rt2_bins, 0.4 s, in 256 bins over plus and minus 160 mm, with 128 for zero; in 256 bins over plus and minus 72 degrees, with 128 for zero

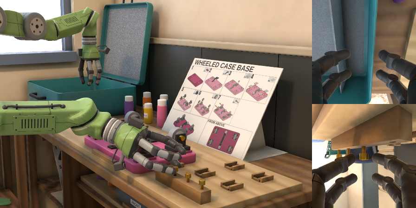R 433 -431 84, 59 -73 -35, 77 63 0, 24, tips 18 -20 147, 18 21 147, -18 20 146, -18 -19 146. L 607 424 156, 0 0 -100, -1 -100 0, 43, tips 18 30 146, 18 -29 146, -18 -29 146, -18 29 146. Base. Camera -134 -1233 404, 53 83 -19, 84 -54 0

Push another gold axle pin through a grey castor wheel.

0 128 128 129 128 128 128 227 128 133 127 128 123 127 128 122 128 128 131 128 128 128 128 128 128 128 168 128 128 128 128 128 128 128 128 128 128 128 128 128 128 128
